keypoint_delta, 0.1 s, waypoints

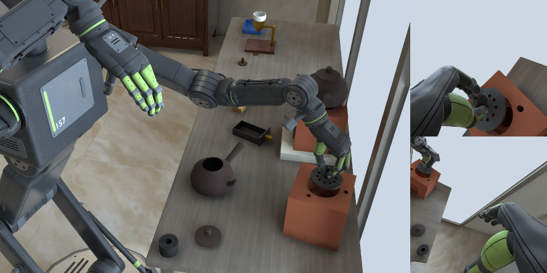R -144 481 743, 0 100 0, 90 0 -44, 96, tips 15 -12 123, 21 106 124, 4 106 125, -13 107 122, -28 104 102. L 308 774 848, 1 100 1, -83 0 55, 4, tips 15 -37 124, 23 -53 124, 7 -58 126, -10 -43 56, -22 -42 51. Base. Camera 984, 0 62 79, 100 0 0

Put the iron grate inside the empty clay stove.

R500500500 L500508502502501496495501501t499487496i499501500m499511495r500500500l501501501 B499500500
